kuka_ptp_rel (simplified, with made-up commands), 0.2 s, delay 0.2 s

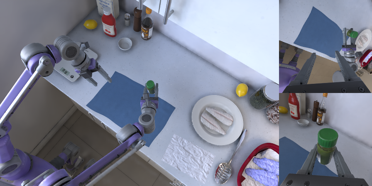R joints 14 11 100 70 42 90, 631 -187 105, 81 43 -39, 52 -84 16, 42. L joints -16 15 47 18 66 -130, 457 -31 253, 14 -39 -91, 61 -69 39, 60. Torso joints 193. Camera 225 -373 1108, 31 20 -93, 59 -81 3

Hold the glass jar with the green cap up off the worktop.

R: PTP_REL {A1 -2.62, A2 -4.49, A3 1.45, A4 0.76, A5 0.18, A6 -3.67}
R: GRIP(31.7)
L: PTP_REL {A1 -3.79, A2 1.28, A3 0.74, A4 -7.90, A5 -0.97, A6 1.22}
